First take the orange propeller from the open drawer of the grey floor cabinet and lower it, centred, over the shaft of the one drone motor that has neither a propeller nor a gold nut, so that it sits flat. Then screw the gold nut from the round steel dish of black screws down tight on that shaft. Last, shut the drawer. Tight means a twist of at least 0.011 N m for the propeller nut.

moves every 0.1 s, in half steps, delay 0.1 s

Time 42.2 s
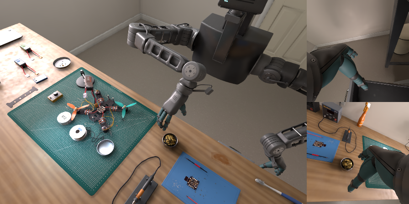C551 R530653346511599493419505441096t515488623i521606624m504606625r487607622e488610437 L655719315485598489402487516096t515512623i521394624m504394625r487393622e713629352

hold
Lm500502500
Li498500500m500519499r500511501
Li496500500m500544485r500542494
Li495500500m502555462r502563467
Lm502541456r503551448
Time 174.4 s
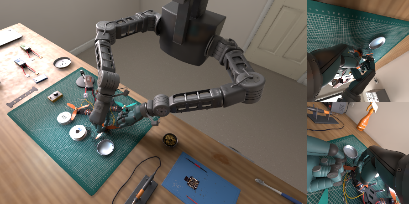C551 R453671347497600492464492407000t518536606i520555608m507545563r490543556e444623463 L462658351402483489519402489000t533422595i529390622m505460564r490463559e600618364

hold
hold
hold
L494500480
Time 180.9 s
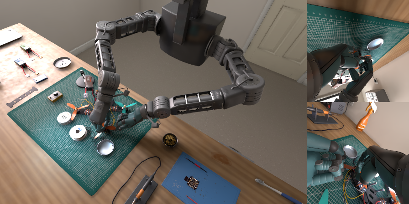C551 R453671347496599489463489408000t519536606i520555608m507545563r490543556e443623464 L462658349402483489519402489000t533422595i529390622m505460564r490463559e600620363

R500500500491500504500 L484500480
L479498485
L484498498i499501500
L496498509
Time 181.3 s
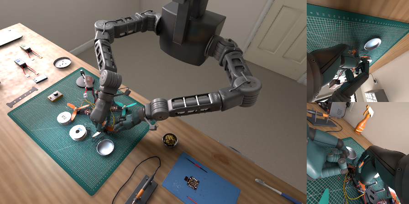C551 R453671346494599484463483409000t519536606i520555608m507545563r490543556e442623466 L459658346402483489518402489000t533422595i529390621m505460564r490463559e597623363

L505500515
L506500518
L504500517e501480502
L502500519i496501501e497476503
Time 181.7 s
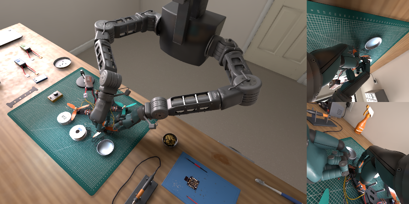C551 R453671346494599484463483409000t518536606i520555608m507545563r490543556e442623466 L460658348402483489518402490000t533422595i531390621m505460564r490463559e598619364

L497500520e495482503
L495500519e496494501
R500500500 L498500516e498502500
L503500515i499502501e511508498
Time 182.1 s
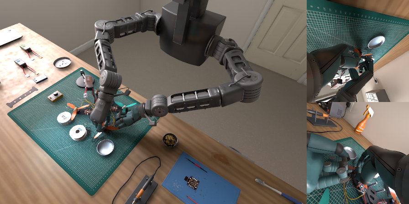C551 R453671346494599484463483408000t518536606i520555608m507545563r490543556e442623466 L460658351402483489518402490000t533422595i528389621m505460564r490463559e598617364

L510500500
L515502479i501500500
L511500472
hold
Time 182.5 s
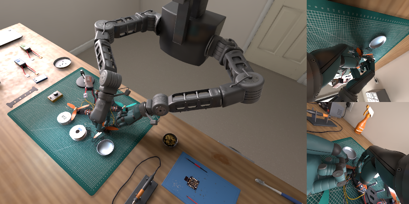C551 R453671346494599484463483408000t519536606i520555608m507545563r490543556e442623466 L462658350402483489518402489000t533422595i528391622m505460564r490463559e600619364

hold
L502500500i501500499
hold
hold
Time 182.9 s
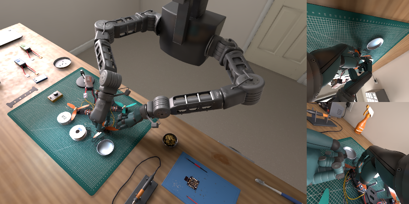C551 R453671346494599484463483408000t519536606i520555608m507545563r490543556e442623466 L462658349402483489519402489000t533422595i528391621m505460564r490463559e600620363

hold
L493500488
L487500478
L482500481i500501501
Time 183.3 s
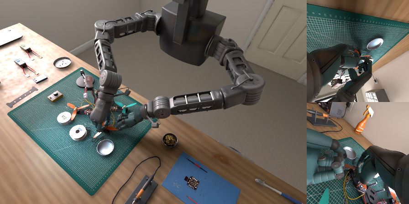C551 R453671346494599484463483409000t519536606i520555608m507545563r490543556e442623466 L462658348402483489518402489000t533422595i529390621m505460564r490463559e599622363

L481498493
L490498506
L499498512
L505498514
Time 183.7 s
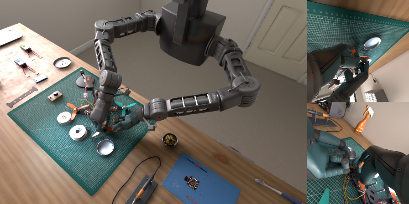C551 R453671346494599484463483409000t519536606i520555608m507545563r490543556e442623466 L459658347402483489518402489000t533422595i530390621m505460564r490463559e598622363

L505500515i498501501
L503500515i497501501
L502500517
L507500512i496501501e508486502
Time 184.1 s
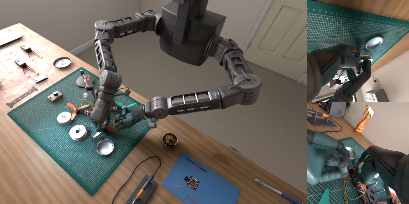C551 R453671346494599484463483409000t518536606i520555608m507545563r490543556e442623466 L460658348402483489518402490000t533422595i531389621m505460564r490463559e598620364

R500502500 L512500509
L512500503i498501500
Li501500499
hold
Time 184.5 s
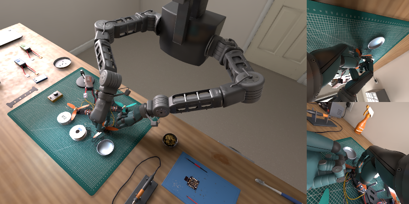C551 R453671346494599484463483409000t519536606i520555608m507545563r490543556e442623466 L462658350402483489519402489000t533422595i527391622m505460564r490463559e600617364

hold
hold
R500500500 L499500487
L497498477
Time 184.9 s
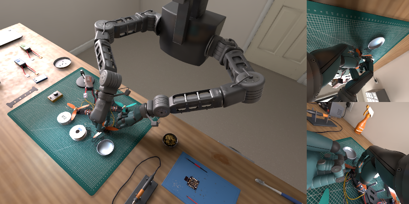C551 R453671346494599484463483408000t519536606i520555608m507545563r490543556e442623466 L462658350402483489519402489000t533422595i528390621m505460564r490463559e600618364

L492500473
L484498480
L480500489
L482500498i501502501
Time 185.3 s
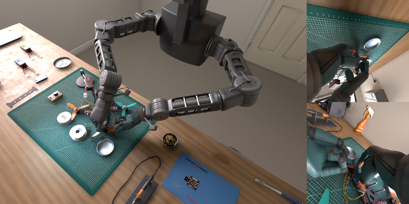C551 R453671346494599484463483409000t519536606i520555608m507545563r490543556e442623466 L459658345402483489518402489000t533422595i529389621m505460564r490463559e598623363

L492500506
L502498509
L507498512
L507500512i498502501
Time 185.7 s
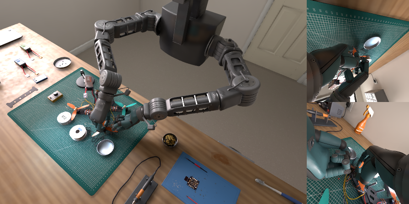C551 R453671346494599484463483408000t519536606i520555608m507545563r490543556e442623466 L459658347402483489519402489000t533422595i531390621m505460564r490463559e597621364

L505500514i497502501
L503500513e501482502
Li496502501
Li496502501
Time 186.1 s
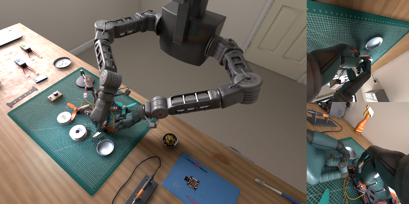C551 R453671346494599484463483408000t518536606i520555608m507545563r490543556e442623466 L460658348402483489518402490000t533422595i530390621m505460564r490463559e598619364

hold
L497500503i496503501
hold
hold
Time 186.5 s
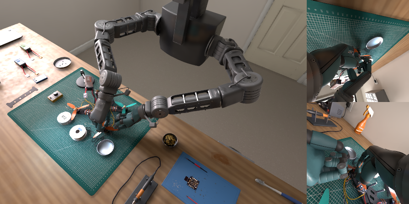C551 R453671346494599484463483409000t518536606i520555608m507545563r490543556e442623466 L460658349402483489518402490000t533422595i527390621m505460564r490463559e598618364

hold
Li499502501
hold
L497500497i500502501
L496500493
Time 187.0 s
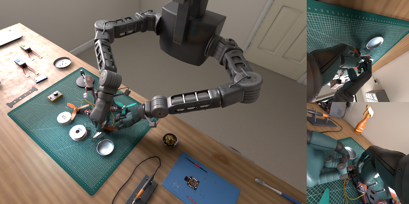C551 R453671346494599484463483408000t518536606i520555608m507545563r490543556e442623466 L460658349402483489518402489000t533422595i527390621m505460564r490463559e598618364

L492500490
L490498489i501502501
L488498489
L488500491i501503501
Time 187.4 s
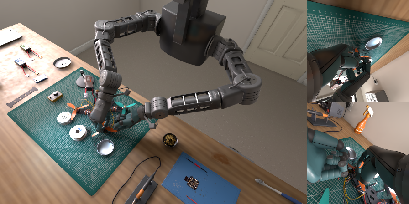C551 R453671346494599484463483409000t519536606i520555608m507545563r490543556e442623466 L460658347402484489517402489000t533422595i528390621m505460564r490463559e597620364

R502500500 L491500496i500502501
hold
hold
Li498502500
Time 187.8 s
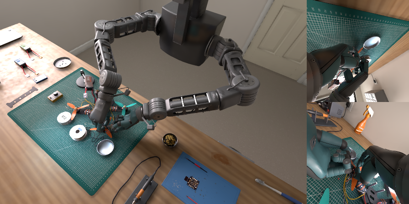C551 R453671346494599484463483408000t519536606i520555608m507545563r490543556e442623466 L458658346402483489518402489000t533422595i530390622m505460564r490463559e596621364

hold
hold
L503500505
L508500510i498502501
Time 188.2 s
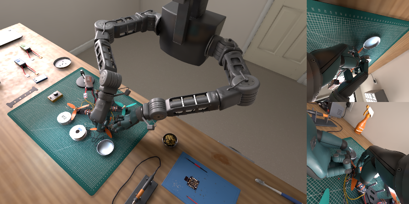C551 R453671346494599484463483408000t519536606i520555608m507545563r490543556e442623466 L458658346402483489518402489000t533422595i530390621m505460564r490463559e596621364

L509500514i497502501
L508500518
L504500519
L499500520
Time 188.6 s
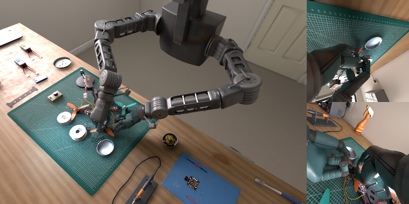C551 R453671346494599484463483408000t518536606i520555608m507545563r490543556e442623466 L460658348402483489518402490000t533422595i529391622m505460564r490463559e598617364

L495500519i497501500
L493498519
Rt503507496i500493495 L492500515i499500500
Li500501500
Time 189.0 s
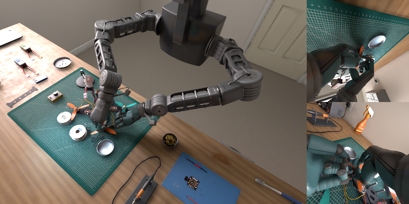C551 R453671346494599484463483408000t518536606i520555608m507545563r490543556e442623466 L460658352402483489518402489000t533422595i527391621m505460564r490463559e597614365

Li501500500
Li502500500
hold
Li503500500
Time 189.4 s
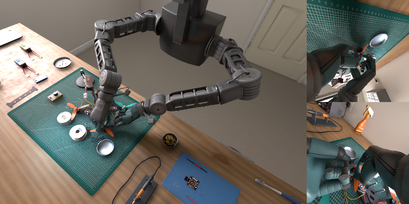C551 R453671346494599484463483408000t520536606i519555608m507545563r490543556e442623466 L459658353402483489518402489000t533422595i527391621m505460564r490463559e596614365

hold
hold
Li503500500
L502500499e502506499
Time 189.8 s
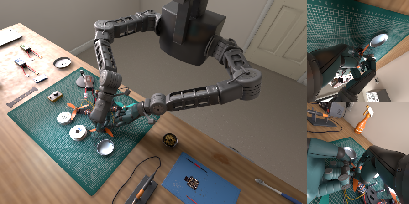C551 R453671346494599484463483409000t520536606i519555608m507545563r490543556e442623466 L459658353402483489518402489000t533422595i528391621m505460564r490463559e596614365

L505500503e507510497
L512500501i502499500e515510497
L515498489i500499500e517516496
L514500475i499499500e517518496
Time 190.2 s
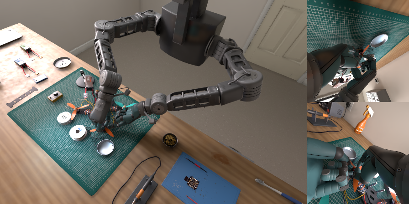C551 R453671346494599484463483408000t520536606i519555608m507545563r490543556e442623466 L461658353402483489518402489000t533422595i530390621m505460564r490463559e599616364

L502502464
L490500465i499500500
Rt500507496 L481500475
L483500492
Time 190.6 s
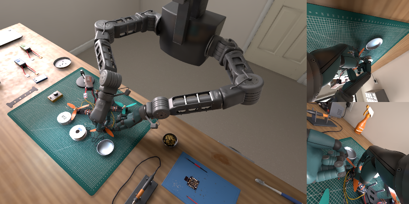C551 R453671346494599484463483408000t520536606i519555608m507545563r490543556e442623466 L461658346402483489518402489000t533422595i529390621m505460564r490463559e598622363

L492500506
L503500513
L506500518
L506500518i498500500
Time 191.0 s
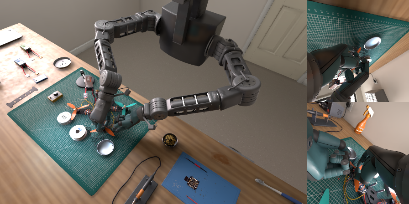C551 R453671346494599484463483408000t519536606i519555608m507545563r490543556e442623466 L460658347402483489519402490000t533422595i531390621m505460564r490463559e598620364

hold
Li497501500
hold
hold
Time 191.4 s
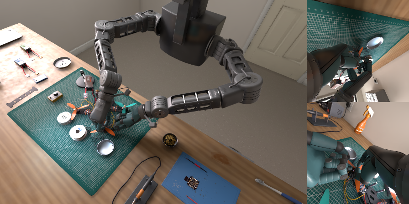C551 R453671346494599484463483408000t519536606i519555608m507545563r490543556e442623466 L460658349402483489518402490000t533422595i529390621m505460564r490463559e598618364

Rt500505498i501495498 Li498501501
Rt500501499i500499499
R500500500t500498500i500502500
Rt501496502i500504500
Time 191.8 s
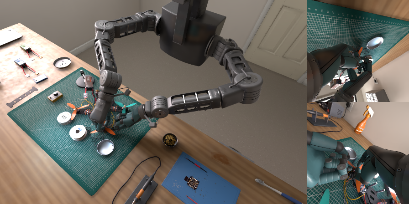C551 R453671346494599484463483408000t519535606i519555608m507545563r490543556e442623466 L460658349402483489518402489000t533422595i528390621m505460564r490463559e598618364

Rt500496500 L498500501i499502501
Rt500499500i499504500m500500502r500499502 Li500502501
Rt499500499i499503500m500499506r500499505
Rm500498507r500498506 Li501501500
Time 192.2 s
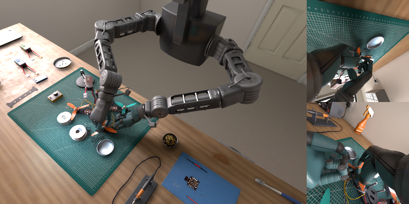C551 R453671346494599484463483408005t519532606i518560608m507545564r490542557e442623466 L460658349402483489518402489000t533422595i527390622m505460564r490463559e598618364

Rt499500500m500499507r500498506 Li501500500
Rm500500506r500499505
Rm500500502 Li501501500
Rt499500500m499500502r500500502 Li501500500
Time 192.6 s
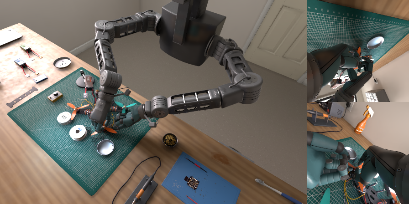C551 R453671346494599484463483408005t518533606i518562608m507543573r490540564e442623466 L460658349402483489518402489000t533422595i528390622m505460564r490463559e598618364

Li501501500
Rr500500501
hold
Rm500501501 L499500504
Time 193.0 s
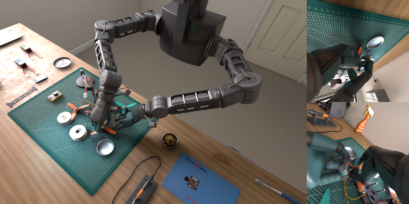C551 R453671346494599484463483408005t517533606i518562608m506543573r490540566e442623466 L460658349402483489518402489000t533422595i529391621m505460564r490463559e598618364

L498500510
L497498514i499500500
L496500516
L501500515e502496500
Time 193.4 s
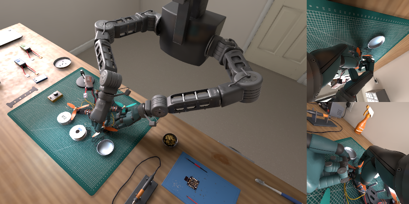C551 R453671346494599484463483408005t517533606i518562608m506544574r490540566e442623466 L460658351402483489518402489000t533422595i529390621m505460564r490463559e597616364

L507500514e511504498
L518500504
L526500496
L522500493
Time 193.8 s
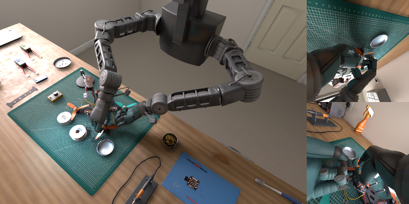C551 R453671346494599484463483408005t517533606i518562608m506544574r490540566e442623466 L462658353402483489519402489000t533422595i529390621m505460564r490463559e600616364

hold
hold
L498500500
hold
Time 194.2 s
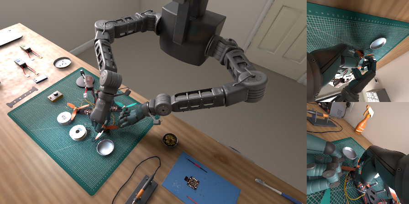C551 R453671346494599484463483408005t517533606i518562608m506544574r490540566e442623466 L464658352402483489519402489000t533422595i529390621m505460564r490463559e602616364

hold
R498500500500500498500 L513500499
R498500500505500497500 L528500496
R498500500507500497500 L541500491
